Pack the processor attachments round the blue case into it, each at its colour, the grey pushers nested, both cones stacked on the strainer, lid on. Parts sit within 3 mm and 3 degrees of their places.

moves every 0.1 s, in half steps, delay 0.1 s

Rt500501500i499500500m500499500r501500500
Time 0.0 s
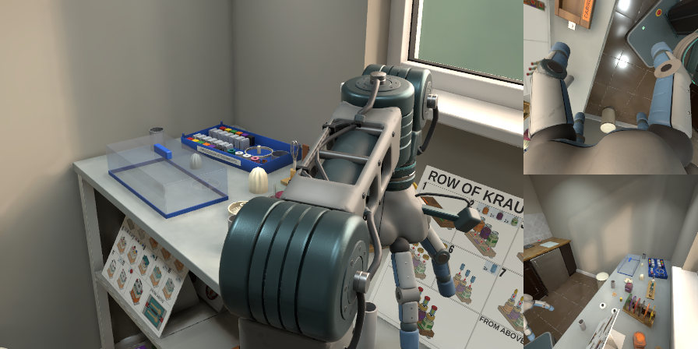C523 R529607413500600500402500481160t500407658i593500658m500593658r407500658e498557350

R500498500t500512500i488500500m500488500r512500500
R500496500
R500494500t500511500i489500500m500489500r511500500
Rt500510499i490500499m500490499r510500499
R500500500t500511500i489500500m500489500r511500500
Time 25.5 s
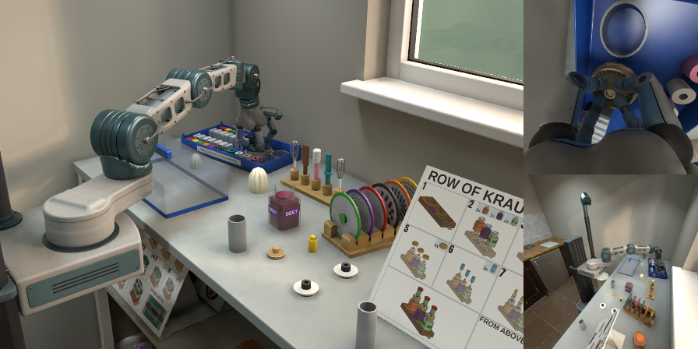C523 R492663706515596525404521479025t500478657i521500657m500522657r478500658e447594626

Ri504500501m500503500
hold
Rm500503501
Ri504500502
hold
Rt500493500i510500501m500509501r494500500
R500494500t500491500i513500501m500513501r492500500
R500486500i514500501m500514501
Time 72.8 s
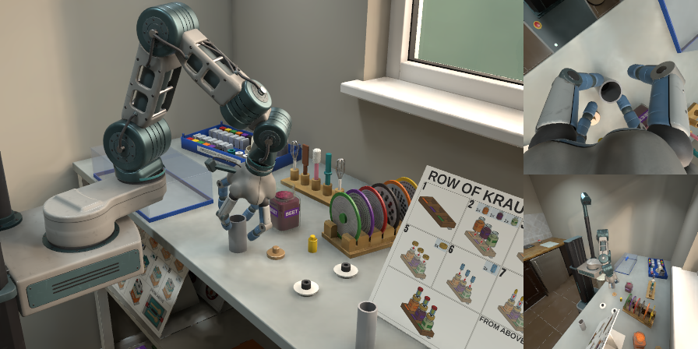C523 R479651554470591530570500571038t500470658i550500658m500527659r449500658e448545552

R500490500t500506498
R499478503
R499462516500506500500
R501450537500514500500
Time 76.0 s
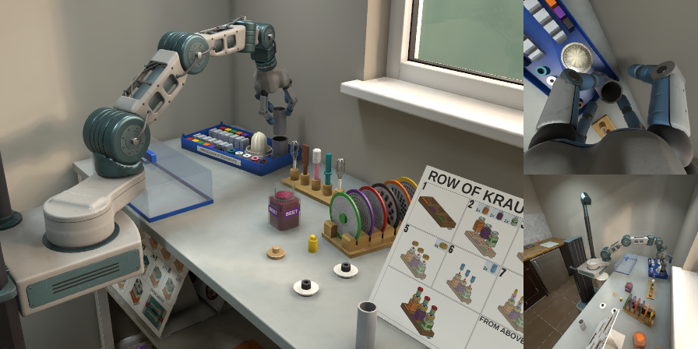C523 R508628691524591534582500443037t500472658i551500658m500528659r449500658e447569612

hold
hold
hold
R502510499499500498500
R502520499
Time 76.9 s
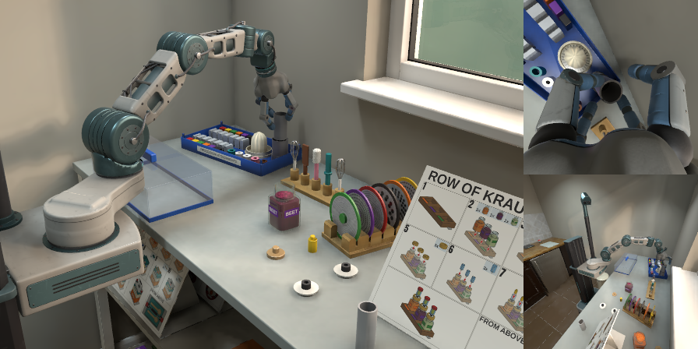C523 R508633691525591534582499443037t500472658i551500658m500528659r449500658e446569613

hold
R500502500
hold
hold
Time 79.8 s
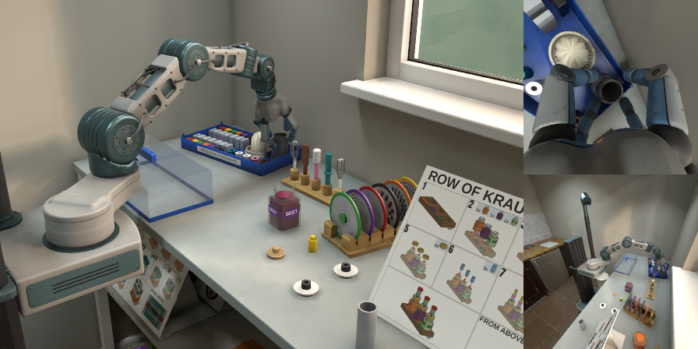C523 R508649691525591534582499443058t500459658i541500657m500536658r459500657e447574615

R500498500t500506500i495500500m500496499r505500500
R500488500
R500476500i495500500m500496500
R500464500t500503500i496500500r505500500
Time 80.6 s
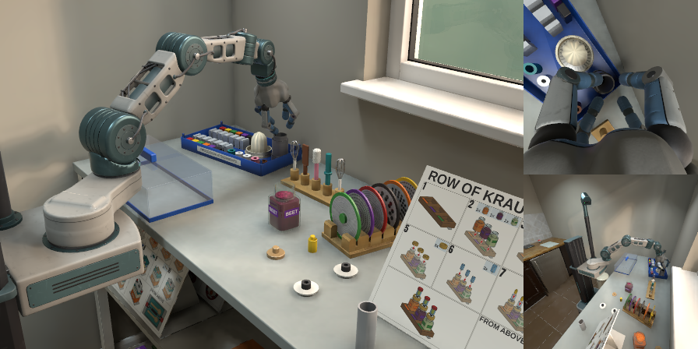C523 R508637689524591534584498445040t500470656i530500656m500529656r469500656e446569613

R514444410489476505500
R516456396487474506500
R515466390485474507500
R515478388485474507500
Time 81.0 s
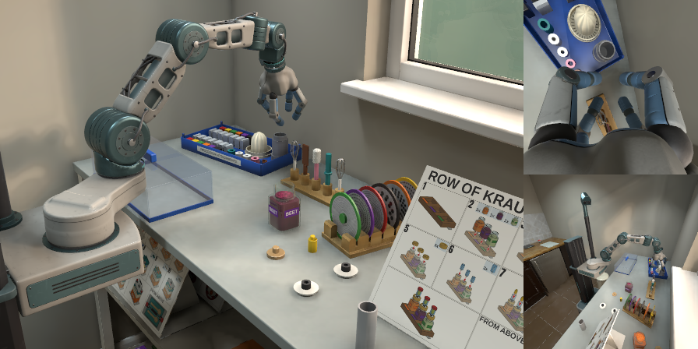C523 R511625669516594530592497460048t500466658i533500657m500533657r467500657e448560602

R515486388485474507500e514480449
R516492385485474505500e511484453
R514496386486474504500e509484456
R516502385486474504500
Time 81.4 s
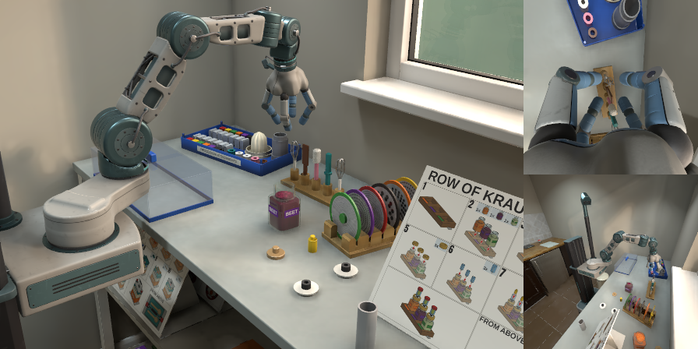C523 R514622645509597523598496479048t500466658i533500657m500533657r467500657e450555591

R514504386486476502500
R514508386486476502500
R514510386486476502500
R516510387485476500500
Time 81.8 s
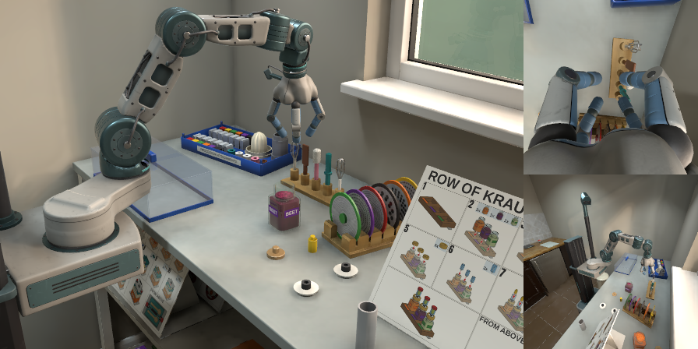C523 R517623621504599515600496497048t500466658i533500657m500533657r467500657e450551582

R515510388485476500500
R513512389485476500500
R514512386486478498500
R514512386486478498500
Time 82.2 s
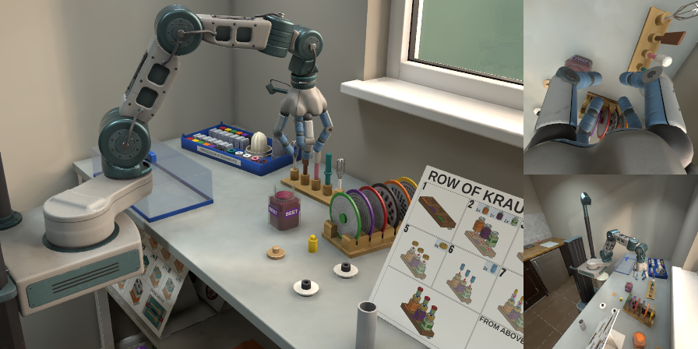C523 R520626597502600506599497515048t500466658i533500657m500533657r467500657e450549576

R515512388486476498500
R516514387486476498500
R516514387485478496500
R514512386487478495500
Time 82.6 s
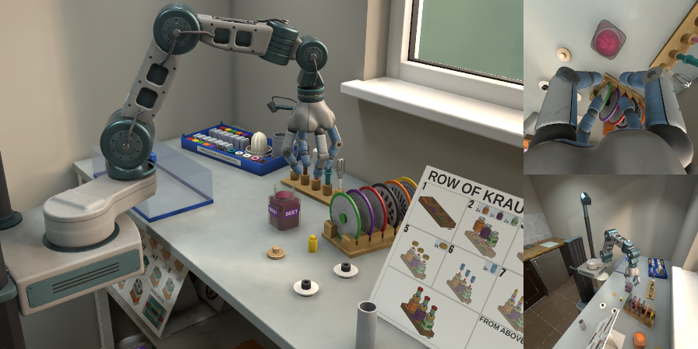C523 R523628573504600498595497532048t500466658i533500657m500533657r467500657e450547570

R514510386487476495500e506502475
R516510385487476495500
R517510389486476493500
R516510387488476492500
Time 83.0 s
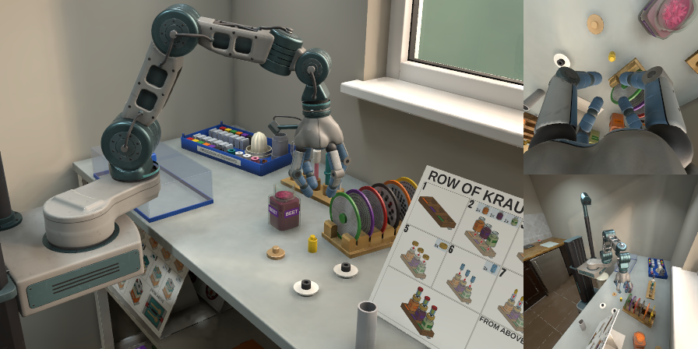C523 R526630548509599491587497549048t500466658i533500657m500533657r467500657e451547564

R515508388489478494500
R515508388488478492500
R515508388488476492500
R515508388490476492500
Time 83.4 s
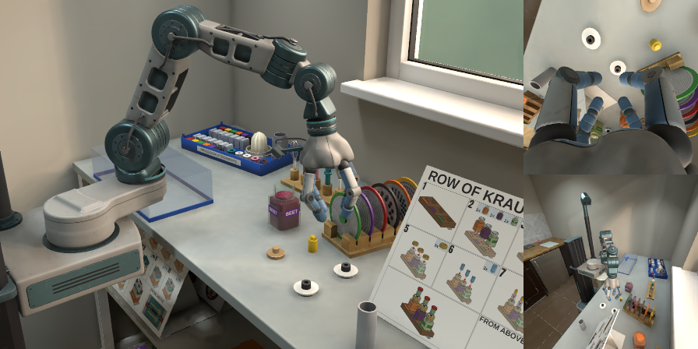C523 R530632524516597485577497564048t500466658i533500657m500533657r467500657e454547556

R515508388490476492500
R515508388490476492500
R515508388491476489500
R515508388491478489500
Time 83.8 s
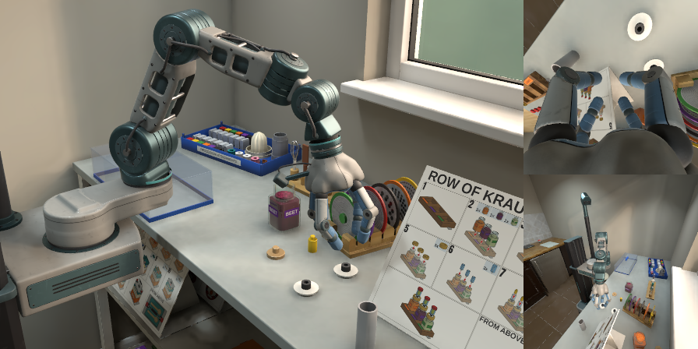C523 R533634500525595481564499577048t500466658i533500657m500533657r467500657e457547545

R513508389491478489500
R513508393491476489500
R512506398493478490500
R509506419494482492500
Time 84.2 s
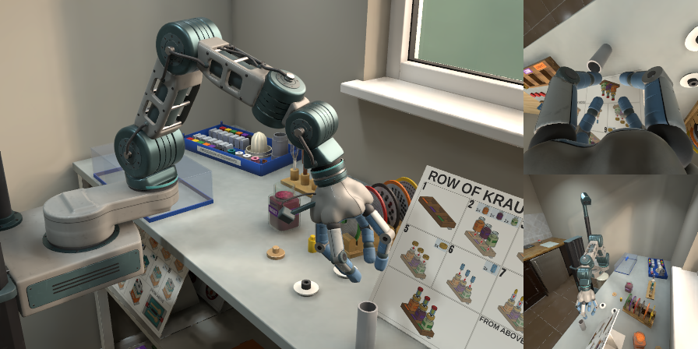C523 R536636476535592480549500587048t500466658i533500657m500533657r467500657e460549532

R505504445497488493500
R504500474498494496500
R502500490
hold
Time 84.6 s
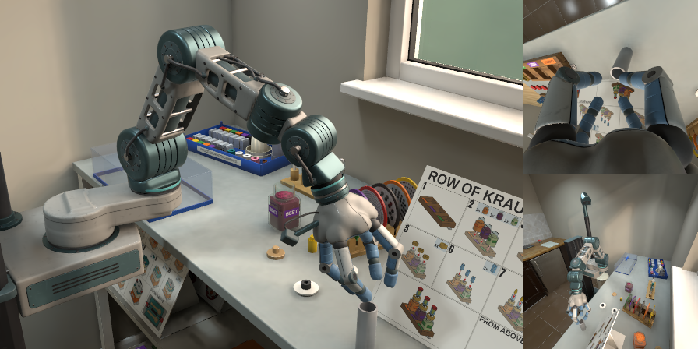C523 R538636466539590482542500591048t500466658i533500657m500533657r467500657e462551523

hold
hold
R496514502e502510504
R494532501
R496542500
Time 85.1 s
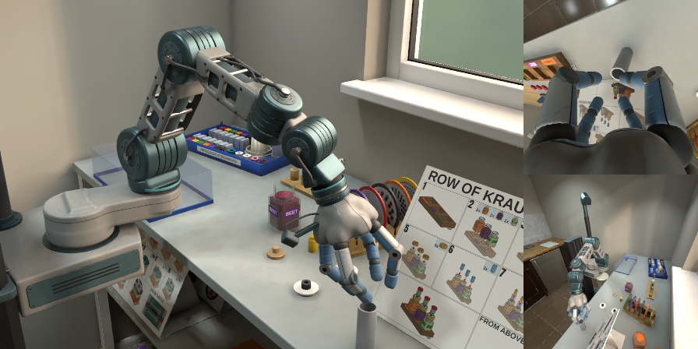C523 R537638466539590482543500590048t500466658i533500657m500533657r467500657e462552523

R497542499
R498538501
R499530503
R500518500
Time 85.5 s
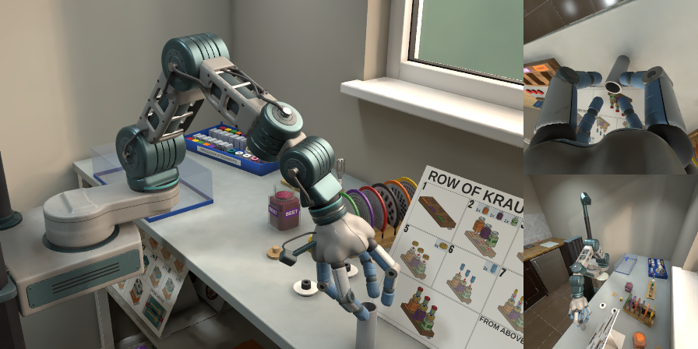C523 R537646466539590482543500590048t500466658i533500657m500533657r467500657e464555521

hold
R500500500
hold
Rt500505501i504500500m500497501r496500500
hold
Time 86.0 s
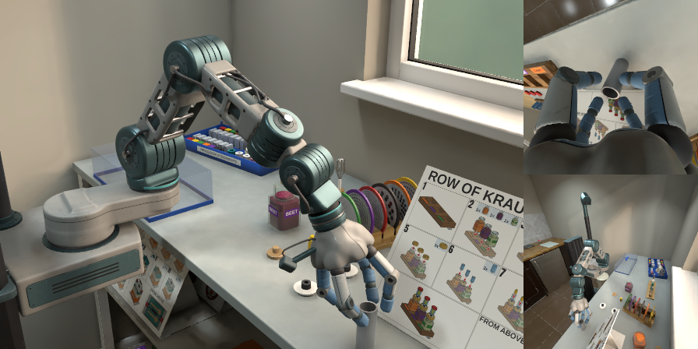C523 R537649466539590481543500590048t500466658i533500657m500533657r467500657e464556521

Rt500505500i504500500r496500500
Rt500506498i504500500m500497500r495500500
Rt500505499i505500501m500497501r495500501
Ri505500500r495500500
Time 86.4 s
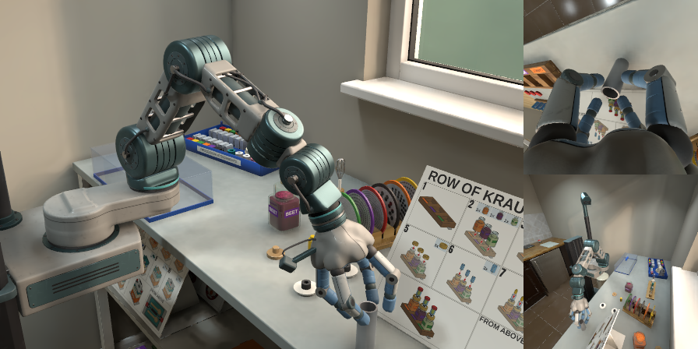C523 R537649466539590481543500590039t500472658i538500657m500530658r462500657e464556521

Ri505500500m500497500r495500500
Ri504500500m500496500r496500500
Ri505500500m500495499r495500500
Ri505500500r495500500
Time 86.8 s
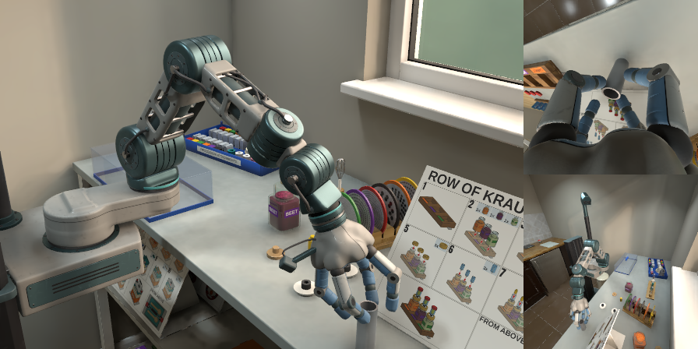C523 R537649466539590481543500590033t500476658i543500658m500527659r456500657e464556521

Ri505500500m500495498r495500500
Rt500501499i505500500m500494498r495500500
Ri504500500m500494498r496500500
R500498500t500503498m500494498
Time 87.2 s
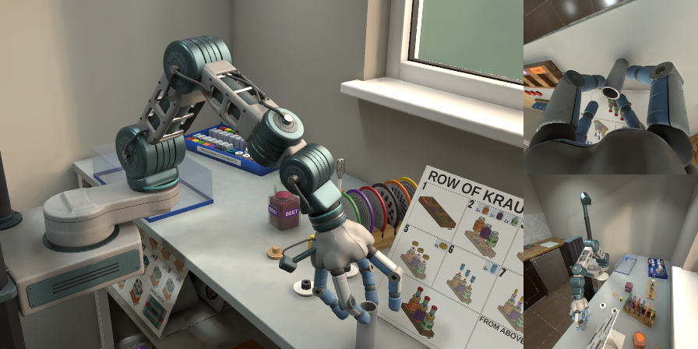C523 R537649466539590481543500590031t500475658i548500658m500525659r451500657e464556521

R500490500t500504498m500494498
R499478503t500505498
R498456514500498500500
R497440532500494500500
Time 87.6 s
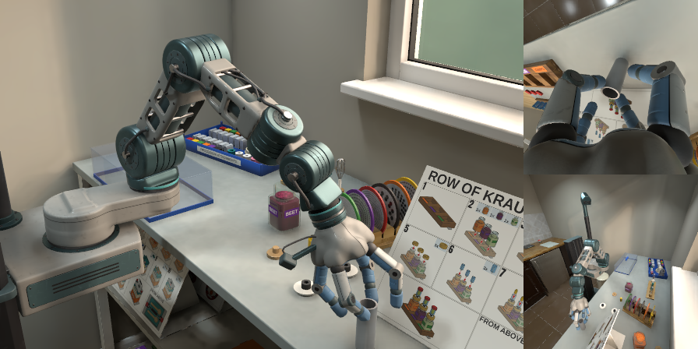C523 R537647466539590481543500590030t500475657i551500658m500524659r449500657e464555521

R495432557500490500500
R492436578500486500500
R490444593500482500500
R489452600500482500500
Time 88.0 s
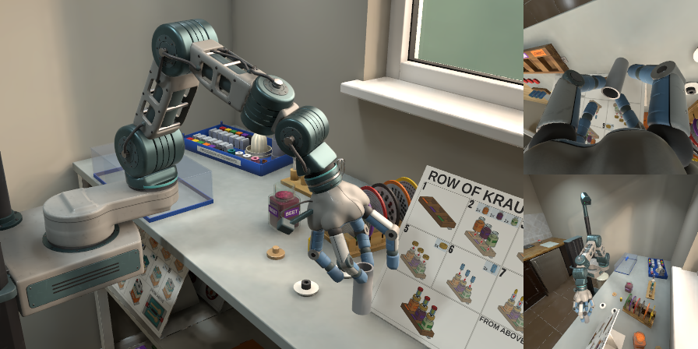C523 R536633477541590484536500593030t500476657i551500658m500524659r449500657e457549531

R489458602501482502500
R490462603501480502500
R488466604501480502500
R488468604500480500500
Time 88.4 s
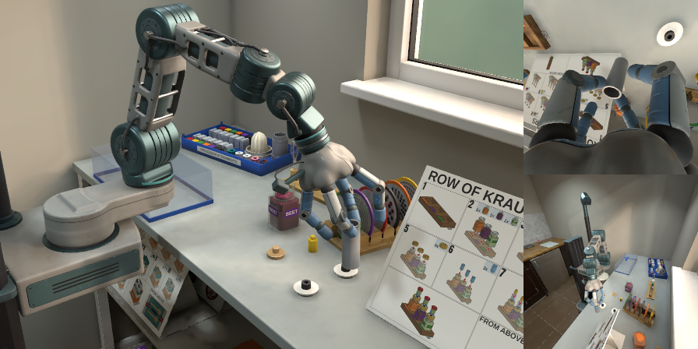C523 R533624499543590489523500597029t500476657i551500658m500524659r449500657e448544544

R487472607500480500500
R487476607503480501500
R487478607503480501500
R487480605501480502500
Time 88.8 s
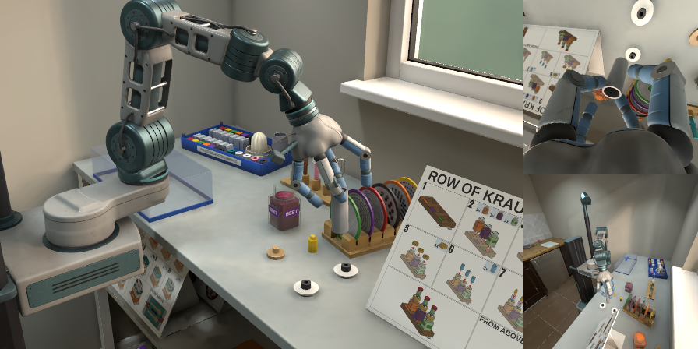C523 R531617522544590496509500600029t500476657i551500658m500524659r449500657e439541554

R486482608500482500500
R486484608500480500500
R486486608500480500500
R486486608501480502500
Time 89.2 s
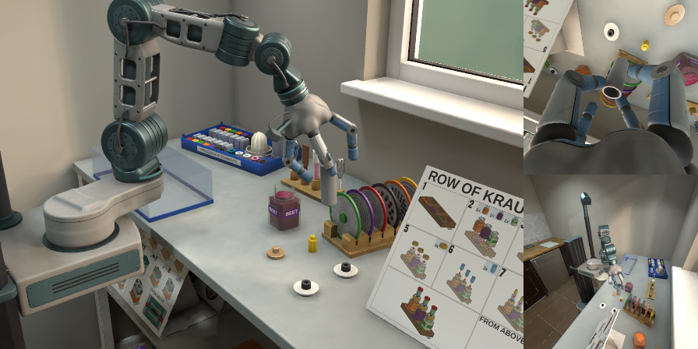C523 R528614546544590502494501600029t500476657i551500658m500524659r449500657e431540562

R486488608501480502500
R486488608500480500500
R486488608502480499500
R486488610502480499500
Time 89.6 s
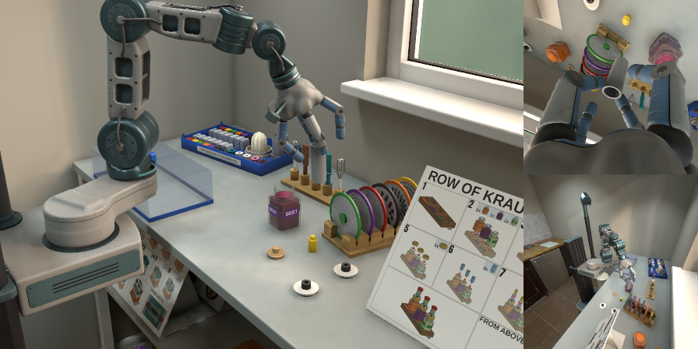C523 R525611569543590508480501598029t500476657i551500658m500524659r449500657e426540567

R486490610500480500500
R486490608500480500500
R486490608502480499500e503506525
R487490607502480499500
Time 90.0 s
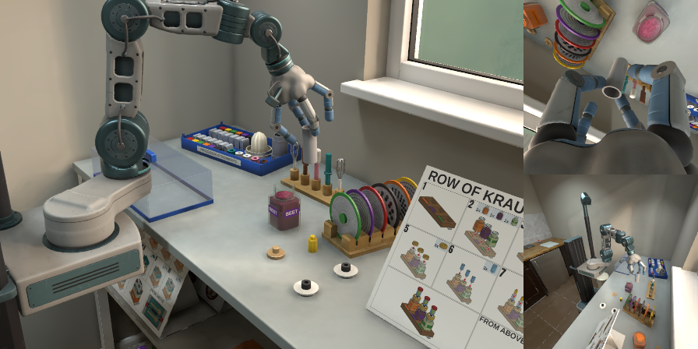C523 R521609593541590514466501594029t500476657i551500658m500524659r449500657e424541570

R486494608500480500500
R486496610500480500500
R486498610502482499500
R486500608502482499500
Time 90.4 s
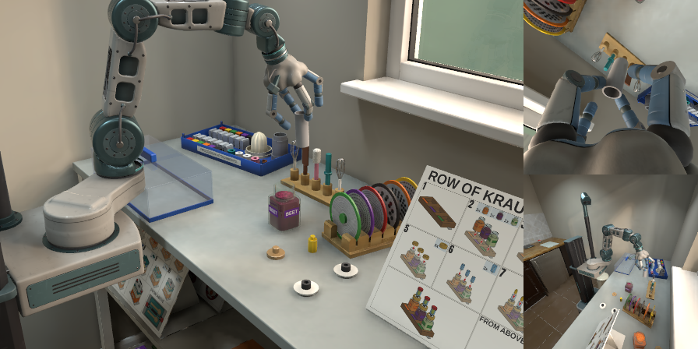C523 R519607616539590520452501588029t500476657i551500658m500524659r449500657e427542576

R486502608500480500500
R486506608500480500500
R486512608502480499500
R486516608502480499500
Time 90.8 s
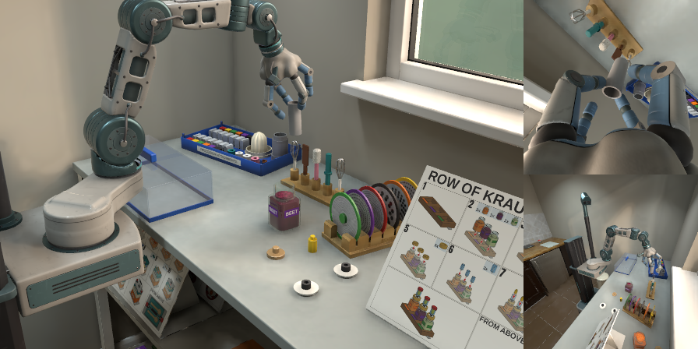C523 R515608640535590525441501580029t500476657i551500658m500524659r449500657e432545585

R486518608502480499500
R486524608502480499500
R487528605502480499500
R488532602502482499500
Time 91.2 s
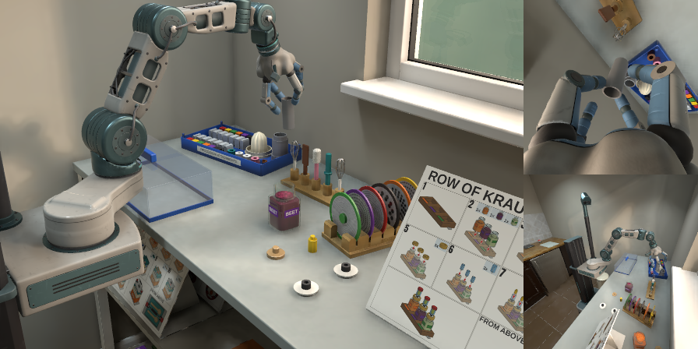C523 R512612663531590530429500571029t500476657i551500658m500524659r449500657e438551595

R490536597502482499500
R488538589502484499500
R491530568502488499500
R496520544502490499500
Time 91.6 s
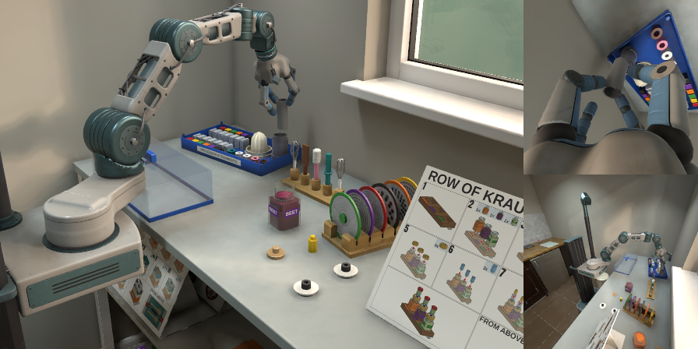C523 R509619684527590534421500561029t500476657i551500658m500524659r449500657e445562607

R499510522
R502504508
R502500504
hold
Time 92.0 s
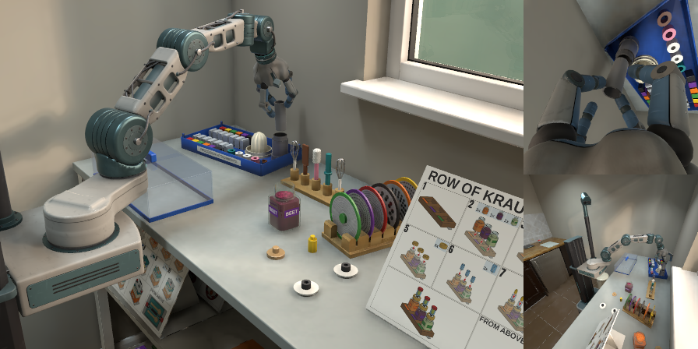C523 R508622691525590535418500558029t500476657i551500658m500524659r449500657e447567611

R500500500
hold
hold
R502510504498500505500
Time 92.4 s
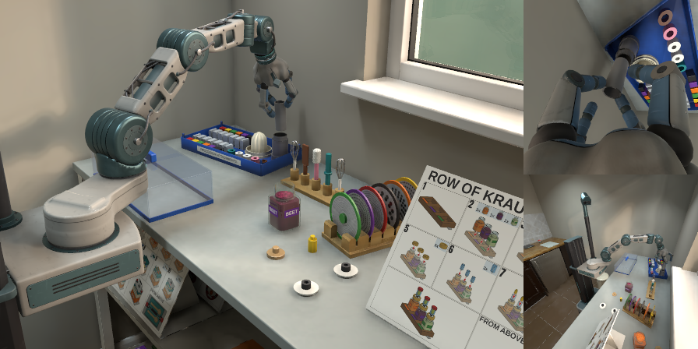C523 R508622691525590536418500558029t500476657i551500658m500524659r449500657e447567611

R505520506498500510500
R507524506497500508500
R503518501
R497514499
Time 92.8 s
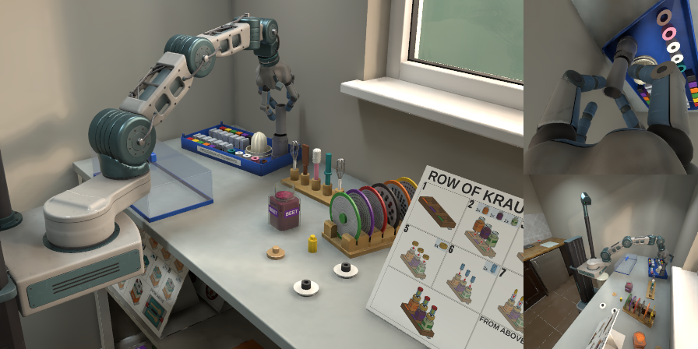C523 R509626692521592534418498558029t500476657i551500658m500524659r449500657e451571613

R499514498
hold
hold
hold
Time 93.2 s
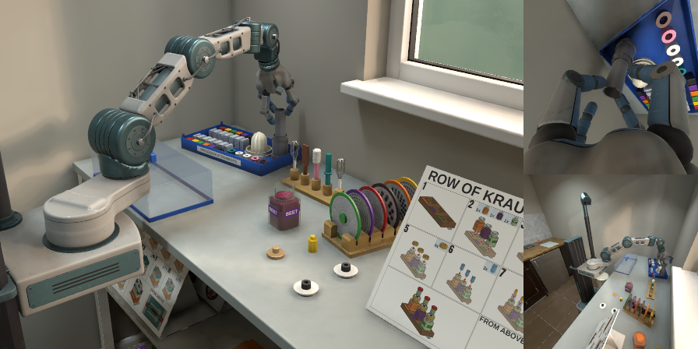C523 R509629692521592534418497558029t500476657i551500658m500524659r449500657e451571613

hold
hold
R500516500
R500534500
R500542500
